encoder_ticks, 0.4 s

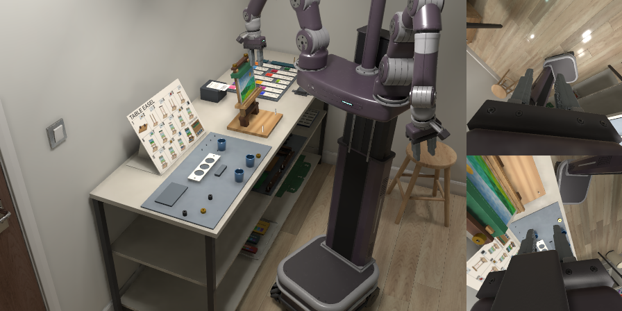R joints 96 22 33 93 -2 42 73, 24 -531 1179, 0 17 -98, -22 96 17, 34. L joints 47 7 26 124 -27 33 -142, 193 411 1224, -25 9 -96, 84 -47 -27, 40. Torso joints 977. Base. Camera 1543 997 2112, -56 -62 -56, -74 67 0
3135,2302,2420,3105,2030,2527,2881,34,2583,2127,2340,3454,1740,2424,430,40,977,0,0,2048

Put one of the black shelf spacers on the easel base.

3138,2305,2419,3102,2030,2528,2877,34,2586,2121,2341,3460,1739,2420,429,40,977,66,28,1998
